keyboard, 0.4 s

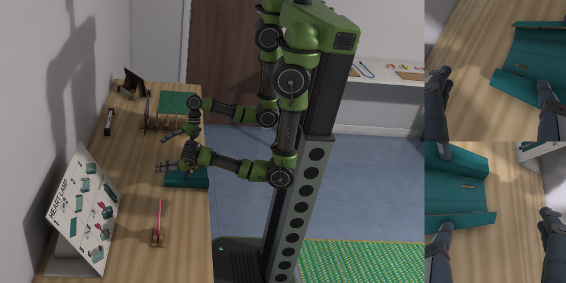R -70 999 1521, -54 69 -48, -79 -62 -1, 126, tips 0 -75 146, 12 74 147, -12 74 147. L -69 1013 1362, -58 70 42, 81 46 36, 126, tips 0 75 146, 12 -74 147, -12 -74 147. Base. Camera 1098, 5 53 85, 100 -10 0

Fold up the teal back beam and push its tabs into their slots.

R> a1 r11 s4
